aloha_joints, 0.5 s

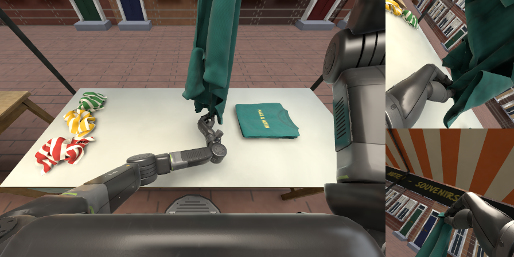R joints 103 18 -27 88 44 -58 26, 487 -61 1680, 79 55 -26, 22 15 96, 0, tips 14 40 125, 21 52 126, 4 54 127, -13 47 122, -27 49 109. L joints 39 -4 -84 70 131 87 7, 526 -96 954, 90 -43 -6, -43 -90 0, 0, tips 15 -37 125, 22 -51 126, 3 -51 125, -12 -47 122, -28 -49 109. Torso joints 382. Base. Head 0 54. Camera 66 -2 1465, 59 0 -81, 0 -100 0
[0.683, -0.077, -1.468, 1.216, 2.285, 1.515, 0.116, 0.00, 0.015, -0.037, 0.125, 0.022, -0.051, 0.126, 0.003, -0.051, 0.125, -0.012, -0.047, 0.122, -0.028, -0.049, 0.109, 1.806, 0.313, -0.469, 1.542, 0.775, -1.018, 0.452, 0.00, 0.014, 0.040, 0.125, 0.021, 0.052, 0.126, 0.004, 0.054, 0.127, -0.013, 0.047, 0.122, -0.027, 0.049, 0.109, 0.382, 0.000, 0.000, 0.000, -0.002, 0.942]

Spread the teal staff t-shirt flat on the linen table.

[0.715, 0.291, -1.466, 1.698, 2.426, 1.416, -0.066, 0.00, 0.019, -0.071, 0.108, 0.019, -0.031, 0.117, 0.005, -0.041, 0.120, -0.012, -0.047, 0.122, -0.028, -0.049, 0.109, 1.653, 0.457, -0.410, 1.713, 0.929, -1.064, 0.410, 0.00, 0.020, 0.074, 0.109, 0.019, 0.032, 0.117, 0.005, 0.042, 0.121, -0.013, 0.047, 0.122, -0.027, 0.048, 0.109, 0.381, 0.000, 0.000, 0.000, -0.002, 0.942]
